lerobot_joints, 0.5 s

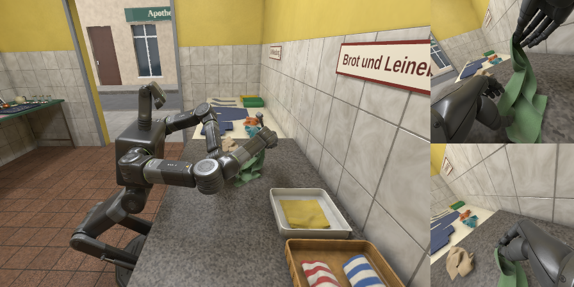R joints 105 27 -81 68 -55 47 -152, 634 23 171, -31 77 -56, 93 38 1, 0, tips 12 44 124, 21 47 124, 6 53 127, -13 47 121, -28 49 109. L joints 123 -15 -115 81 82 -115 165, 517 -25 44, 44 23 -87, -23 -91 -36, 56, tips 15 -12 124, 21 -82 126, 4 -82 126, -12 -83 122, -28 -85 110. Torso joints 171. Base. Camera 381 -968 604, 1 91 -41, 100 -3 -3
{"right_j1.pos": 105.2, "right_j2.pos": 26.6, "right_j3.pos": -81.3, "right_j4.pos": 67.6, "right_j5.pos": -54.7, "right_j6.pos": 47.0, "right_j7.pos": -152.0, "right_grip.pos": 0, "right_thumb_x.pos": 11.6, "right_thumb_y.pos": 43.6, "right_thumb_z.pos": 123.5, "right_index_x.pos": 21.2, "right_index_y.pos": 46.5, "right_index_z.pos": 124.4, "right_middle_x.pos": 5.9, "right_middle_y.pos": 52.6, "right_middle_z.pos": 127.2, "right_ring_x.pos": -12.6, "right_ring_y.pos": 47.0, "right_ring_z.pos": 121.4, "right_little_x.pos": -28.0, "right_little_y.pos": 49.1, "right_little_z.pos": 109.5, "left_j1.pos": 122.6, "left_j2.pos": -15.4, "left_j3.pos": -114.7, "left_j4.pos": 81.1, "left_j5.pos": 81.6, "left_j6.pos": -115.2, "left_j7.pos": 164.6, "left_grip.pos": 58, "left_thumb_x.pos": 14.9, "left_thumb_y.pos": -11.6, "left_thumb_z.pos": 124.4, "left_index_x.pos": 21.3, "left_index_y.pos": -82.3, "left_index_z.pos": 125.5, "left_middle_x.pos": 4.1, "left_middle_y.pos": -82.3, "left_middle_z.pos": 125.8, "left_ring_x.pos": -12.5, "left_ring_y.pos": -82.7, "left_ring_z.pos": 121.5, "left_little_x.pos": -28.0, "left_little_y.pos": -85.0, "left_little_z.pos": 109.5, "t1.pos": 170.9, "forward.pos": 0.0, "left.pos": 0.0, "turn_left.pos": 0.0}

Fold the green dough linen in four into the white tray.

{"right_j1.pos": 105.2, "right_j2.pos": 26.6, "right_j3.pos": -81.3, "right_j4.pos": 67.6, "right_j5.pos": -54.6, "right_j6.pos": 47.0, "right_j7.pos": -152.0, "right_grip.pos": 0, "right_thumb_x.pos": 19.8, "right_thumb_y.pos": 76.6, "right_thumb_z.pos": 105.3, "right_index_x.pos": 18.4, "right_index_y.pos": 28.7, "right_index_z.pos": 114.8, "right_middle_x.pos": 5.0, "right_middle_y.pos": 38.9, "right_middle_z.pos": 119.9, "right_ring_x.pos": -12.6, "right_ring_y.pos": 47.5, "right_ring_z.pos": 121.3, "right_little_x.pos": -27.5, "right_little_y.pos": 49.5, "right_little_z.pos": 109.4, "left_j1.pos": 120.8, "left_j2.pos": -15.4, "left_j3.pos": -115.2, "left_j4.pos": 81.0, "left_j5.pos": 80.5, "left_j6.pos": -115.1, "left_j7.pos": 165.6, "left_grip.pos": 58, "left_thumb_x.pos": 15.2, "left_thumb_y.pos": -11.5, "left_thumb_z.pos": 125.1, "left_index_x.pos": 21.2, "left_index_y.pos": -82.5, "left_index_z.pos": 125.5, "left_middle_x.pos": 4.1, "left_middle_y.pos": -82.4, "left_middle_z.pos": 125.8, "left_ring_x.pos": -12.4, "left_ring_y.pos": -82.9, "left_ring_z.pos": 121.5, "left_little_x.pos": -28.0, "left_little_y.pos": -85.0, "left_little_z.pos": 109.5, "t1.pos": 171.2, "forward.pos": 0.0, "left.pos": -0.1, "turn_left.pos": 0.0}
